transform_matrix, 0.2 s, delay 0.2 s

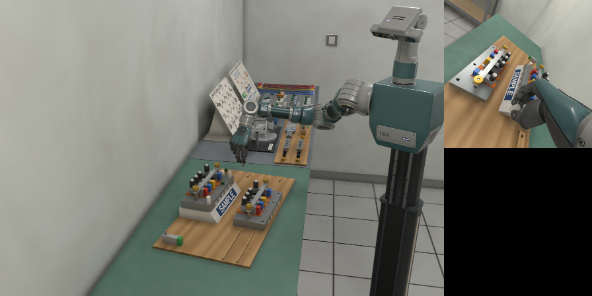R 151 -603 151, -1 -1 -100, 96 28 -1, 8, tips 15 35 124, 24 58 125, 6 57 125, -10 42 56, -22 41 51. Base. Camera 1581 572 959, -69 -62 -38, -67 74 -1
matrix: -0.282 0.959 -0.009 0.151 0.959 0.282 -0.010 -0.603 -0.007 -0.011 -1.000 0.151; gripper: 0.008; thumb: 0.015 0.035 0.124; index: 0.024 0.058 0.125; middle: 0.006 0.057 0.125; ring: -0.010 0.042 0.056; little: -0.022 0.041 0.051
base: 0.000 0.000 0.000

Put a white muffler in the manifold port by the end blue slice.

matrix: -0.566 0.824 -0.007 0.138 0.824 0.566 0.003 -0.513 0.007 -0.004 -1.000 0.151; gripper: 0.000; thumb: 0.016 0.046 0.120; index: 0.023 0.051 0.123; middle: 0.006 0.052 0.123; ring: -0.010 0.043 0.056; little: -0.021 0.040 0.052
